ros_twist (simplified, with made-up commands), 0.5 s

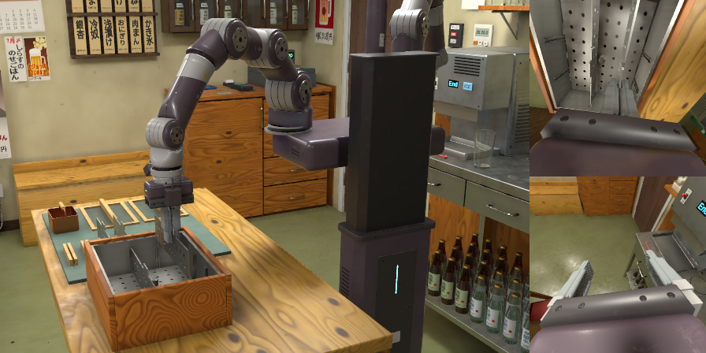R 370 -446 1181, 84 -22 -50, -11 -96 24, 94. L -191 594 981, -4 0 -100, -1 -100 0, 6. Base. Camera -1387 913 1464, 88 -40 -28, -41 -91 0

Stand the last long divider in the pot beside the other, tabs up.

right_twist: {linear: {x: -0.001, y: 0.000, z: 0.000}, angular: {x: 0.00, y: 0.00, z: 0.00}}
right_gripper: {position: 0.094}
left_twist: {linear: {x: -0.006, y: 0.000, z: -0.034}, angular: {x: 0.01, y: -0.07, z: 0.00}}
left_gripper: {position: 0.000}
cmd_vel: {linear: {x: 0.000, y: 0.000}, angular: {z: 0.000}}
